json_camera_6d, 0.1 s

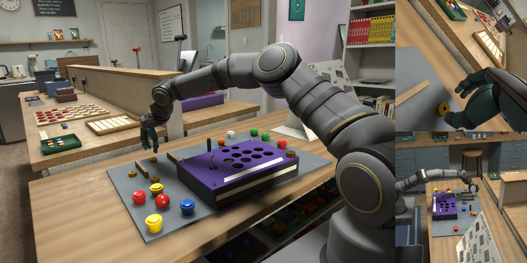R -150 54 821, 7 95 32, -65 -20 73, 35, tips 13 16 104, 20 63 105, 5 63 105. Base. Camera 358, -6 -95 -31
{"arm": {"position": [-0.150, 0.054, 0.821], "rotation": [-0.757, 0.257, -0.601, -0.650, -0.199, 0.733], "gripper": 0.035, "thumb": [0.013, 0.016, 0.104], "index": [0.020, 0.063, 0.105], "middle": [0.005, 0.063, 0.105]}, "base": [0.000, 0.000, 0.000]}

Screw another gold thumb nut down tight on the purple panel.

{"arm": {"position": [-0.149, 0.059, 0.822], "rotation": [-0.756, 0.258, -0.601, -0.650, -0.198, 0.733], "gripper": 0.035, "thumb": [0.012, 0.015, 0.104], "index": [0.021, 0.063, 0.105], "middle": [0.005, 0.064, 0.105]}, "base": [0.000, 0.000, 0.000]}
